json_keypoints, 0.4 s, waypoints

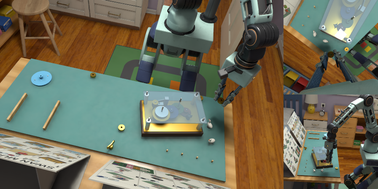R 420 207 141, 1 1 -100, -55 -83 -1, 24. Base. Camera 980 -31 772, -61 -7 -79, -22 97 9
{"arm": {"points": [419.0, 206.7, 261.1, 432.5, 225.7, 141.4, 408.0, 189.0, 140.9]}, "base": [0.0, 0.0, 0.000]}

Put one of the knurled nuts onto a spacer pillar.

{"arm": {"points": [416.6, 194.5, 269.9, 418.0, 204.6, 149.9, 416.5, 184.7, 149.9]}, "base": [-0.1, 0.1, 0.000]}
